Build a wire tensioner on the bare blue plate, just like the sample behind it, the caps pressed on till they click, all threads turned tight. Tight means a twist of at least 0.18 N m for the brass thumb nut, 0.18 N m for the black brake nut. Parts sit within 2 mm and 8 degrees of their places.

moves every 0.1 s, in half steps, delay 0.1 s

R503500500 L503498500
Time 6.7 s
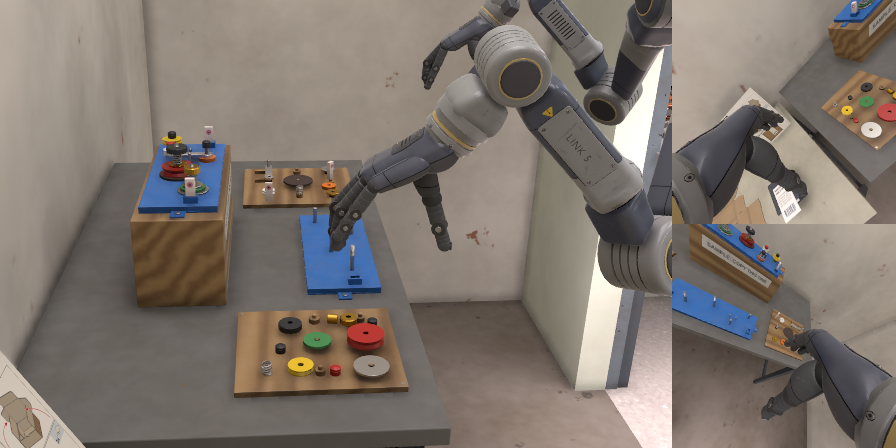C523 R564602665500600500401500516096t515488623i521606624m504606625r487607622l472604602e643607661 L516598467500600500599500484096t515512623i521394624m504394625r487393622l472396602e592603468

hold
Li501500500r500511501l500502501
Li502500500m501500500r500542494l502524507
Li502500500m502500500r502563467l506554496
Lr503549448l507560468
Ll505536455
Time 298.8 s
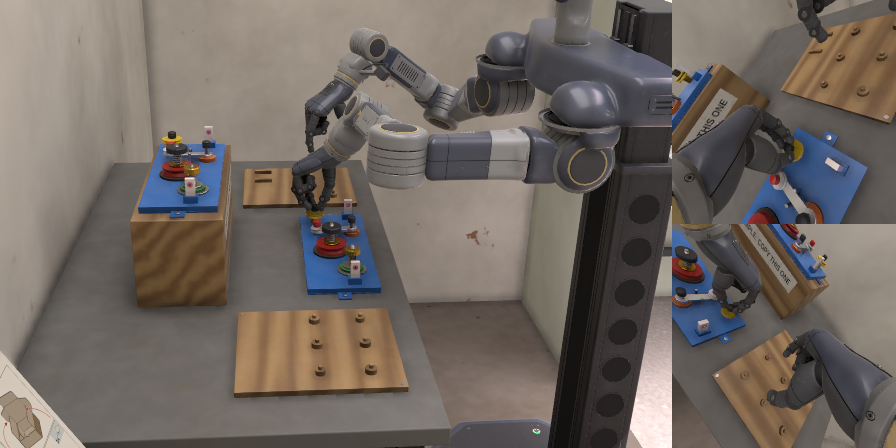C523 R498644691500600500412500452040t515509624i515584625m507544574r490540566l479539560e572636742 L493661647500600500590500456008t514466624i524444626m506443626r490457556l478458551e525603556

hold
Lt502489497i498507497m500504498
Lt503488496i498508497m500505497
Lt502490497i499506498m500504498
Lt501497499i500502500m500501500
Lt500501500i500499500m500499501
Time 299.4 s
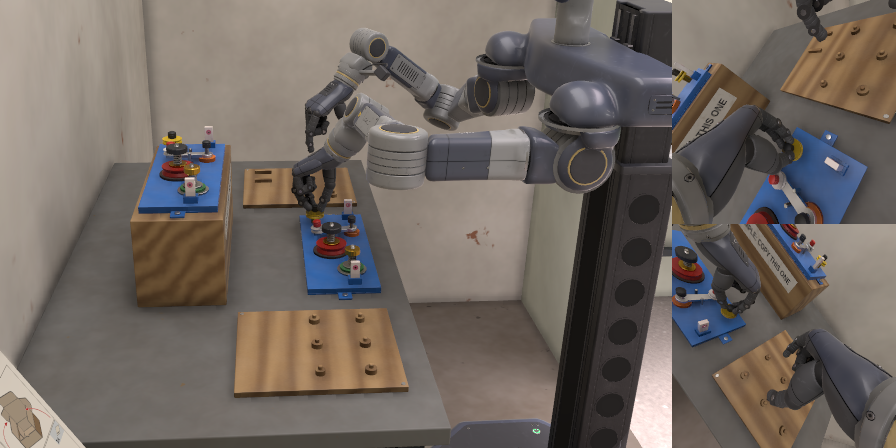C523 R498644691500600500412500452040t515509624i515584625m507544574r490540566l479539560e572636742 L493661647500600500590500456008t515466624i524443626m506443625r490457556l478458551e525604556

Lt500502500i500498500m500497500
Lt500503500i500497500m500496500
Lt500504500i500496500m500495500
Lt500508500i499489499m500491500r500502503l500502504
Lt501505500i499491500r500501503l500501503
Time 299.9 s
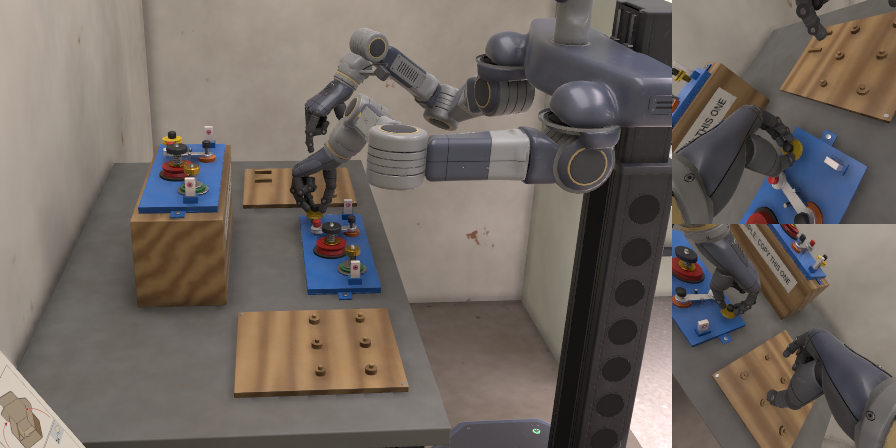C523 R498644691500600500412500452040t515509624i515584625m507544574r490540566l479539560e572636742 L493661647500600500590500456018t514471624i525439626m506438626r490457556l478458551e525604556

Li499495500r500502506l501502505
Li500499500r500501504l501500503
L502496499l500500503
L502492499r500500502l500500502
L502488499r500500502e501486502
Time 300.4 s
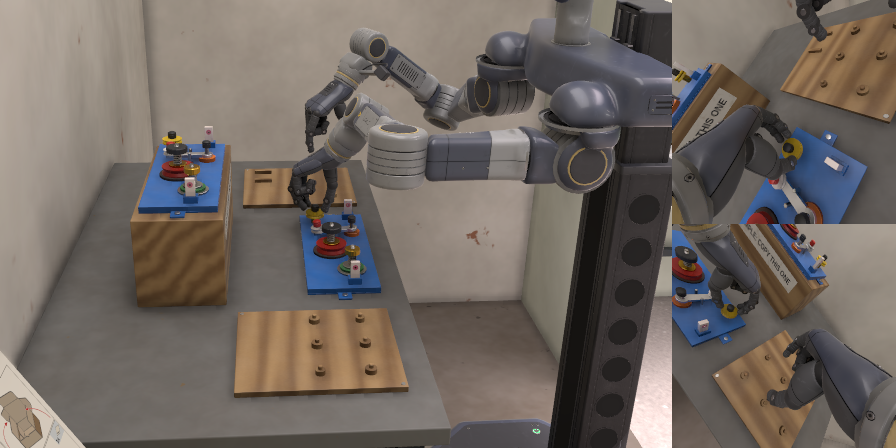C523 R498644691500600500412500452040t515509624i515584625m507544574r490540566l479539560e572636742 L493661647500600500590500456028t515475624i524432626m506431626r490459563l478460557e525604556

L500484500r500500502l501500501e501484502
L494480502r500500502l501500501e500492506
L485484507
L478496511l500501501
L479502510
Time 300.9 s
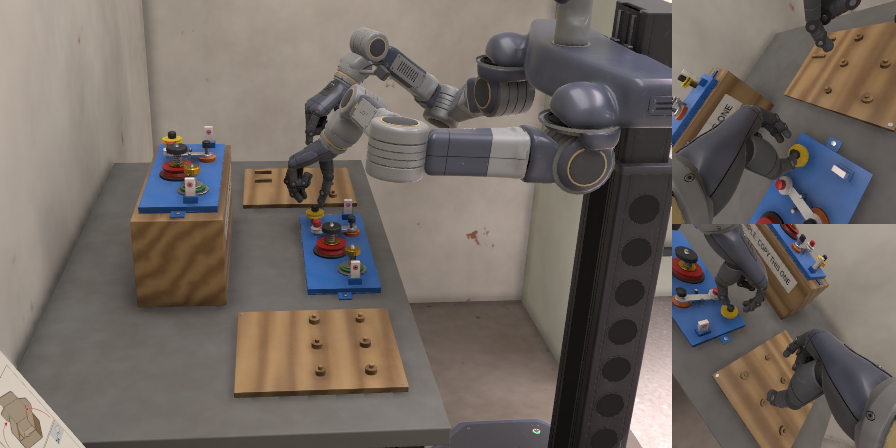C523 R498644691500600500412500452040t515509624i515584625m507544574r490540566l479539560e572636742 L490657648500600500590500456029t515475624i524431626m506431626r490459565l479460559e525601557

L487504506
L496506501
L500510497
L500512497
L500514497
